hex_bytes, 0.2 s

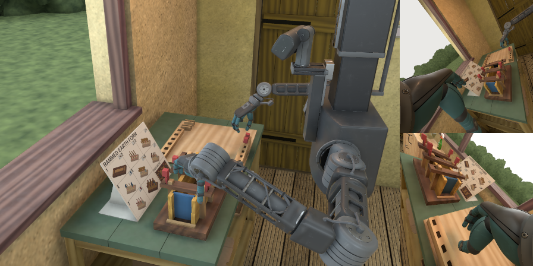R 214 924 1819, -3 100 2, -95 -2 -31, 33, tips 15 23 124, 24 70 125, 6 71 125, -10 40 66. L -19 671 975, -11 96 24, 38 26 -89, 96, tips 15 12 123, 21 -106 124, 4 -106 125, -13 -107 122. Base. Camera 1104, 0 46 89, 100 0 0

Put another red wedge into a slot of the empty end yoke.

6946FF8DA7E5808B24A7D800800800800800800800800800800800800800800800800800800000800800800800800800800800800800800800800800800
